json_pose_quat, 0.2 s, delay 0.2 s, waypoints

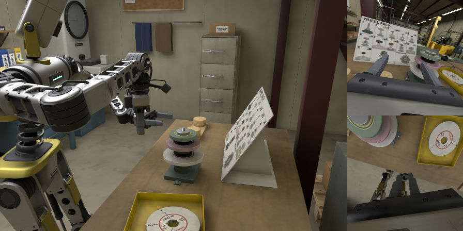R 415 -136 223, 0 0 -100, 27 -96 0, 18. L 481 138 158, 91 -40 5, -41 -91 0, 86. Base. Camera 530 -950 544, -1 95 -32, 100 1 -1
{"right": {"position": [0.415, -0.136, 0.223], "rotation": [0.000, 0.991, 0.134, -0.002], "gripper": 0.018}, "left": {"position": [0.481, 0.138, 0.158], "rotation": [0.151, 0.676, -0.142, 0.707], "gripper": 0.086}, "base": [0.000, 0.000, 0.000]}

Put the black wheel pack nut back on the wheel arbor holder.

{"right": {"position": [0.492, -0.075, 0.224], "rotation": [-0.002, 0.981, 0.196, -0.001], "gripper": 0.000}, "left": {"rotation": [0.149, 0.674, -0.141, 0.709]}}
